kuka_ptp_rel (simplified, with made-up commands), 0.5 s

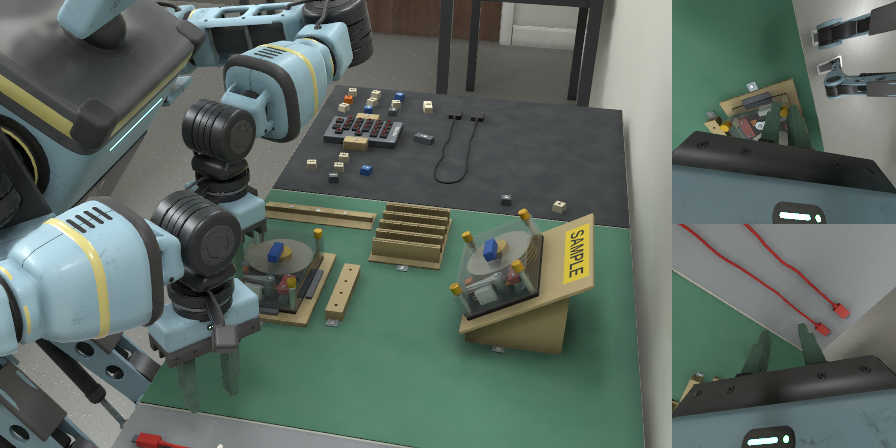R joints 147 72 -111 131 -84 87 98, 390 -317 72, 0 0 -100, -65 -76 0, 39. L joints 133 1 -94 114 -82 82 -10, 324 -65 63, 0 0 -100, -85 52 0, 11. Torso joints 320. Base. Camera 715 -1060 765, -20 83 -51, 97 23 0

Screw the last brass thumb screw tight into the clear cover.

R: PTP_REL {A1 0.08, A2 -0.01, A3 0.05, A4 0.00, A5 0.07, A6 0.06, A7 0.00}
L: PTP_REL {A1 -2.39, A2 0.03, A3 1.91, A4 0.02, A5 -1.64, A6 2.84, A7 -63.33}
L: GRIP(0.5)
